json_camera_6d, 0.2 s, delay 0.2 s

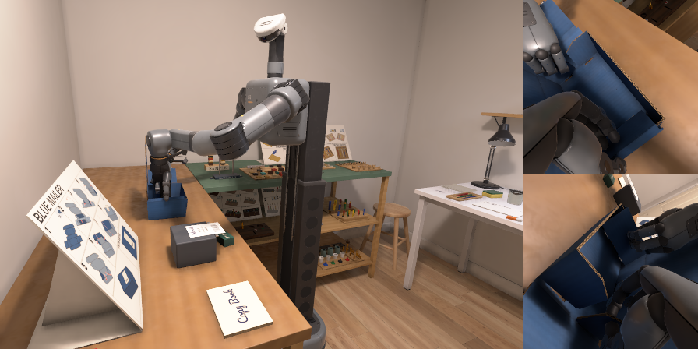R -462 69 1284, -43 90 8, 30 22 -93, 0, tips 17 37 107, 24 50 108, 6 45 64, -14 43 56. L -359 89 1096, 12 98 -18, 32 -21 -92, 20, tips 17 -27 122, 25 -63 124, 6 -64 123, -13 -41 65. Base. Camera 452, 4 -97 -25
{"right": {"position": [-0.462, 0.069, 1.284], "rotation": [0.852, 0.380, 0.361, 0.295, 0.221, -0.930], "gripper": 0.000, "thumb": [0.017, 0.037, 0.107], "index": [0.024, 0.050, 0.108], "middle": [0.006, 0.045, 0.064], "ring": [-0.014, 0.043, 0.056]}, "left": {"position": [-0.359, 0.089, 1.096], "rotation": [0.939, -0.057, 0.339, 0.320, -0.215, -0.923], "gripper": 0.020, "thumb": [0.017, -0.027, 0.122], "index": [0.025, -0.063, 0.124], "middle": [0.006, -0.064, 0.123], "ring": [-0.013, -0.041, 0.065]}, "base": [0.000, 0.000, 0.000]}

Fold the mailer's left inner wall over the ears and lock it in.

{"right": {"position": [-0.463, 0.072, 1.285], "rotation": [0.853, 0.377, 0.362, 0.294, 0.225, -0.929], "gripper": 0.000, "thumb": [0.021, 0.053, 0.097], "index": [0.023, 0.036, 0.098], "middle": [0.006, 0.045, 0.064], "ring": [-0.013, 0.043, 0.057]}, "left": {"position": [-0.361, 0.089, 1.100], "rotation": [0.939, -0.056, 0.340, 0.318, -0.234, -0.919], "gripper": 0.000, "thumb": [0.018, -0.036, 0.121], "index": [0.024, -0.054, 0.122], "middle": [0.006, -0.057, 0.122], "ring": [-0.013, -0.041, 0.060]}, "base": [0.000, 0.000, 0.000]}
